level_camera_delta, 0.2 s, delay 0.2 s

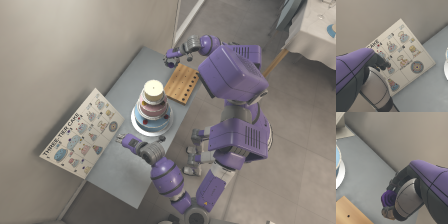R 100 954 789, 0 100 0, -97 0 23, 32, tips 15 22 124, 24 68 125, 6 69 125, -10 42 57. L -101 928 267, -15 98 9, 83 18 -53, 96, tips 15 18 120, 21 -109 123, 4 -111 123, -13 -112 119. Base. Camera 1901, 8 90 43, 100 -8 0

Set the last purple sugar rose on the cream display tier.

R452438453499464500485t501511497i500495499m500494498r500501500 L500500500500500500500t500500500i500496498m500500500r500500500 B500500500
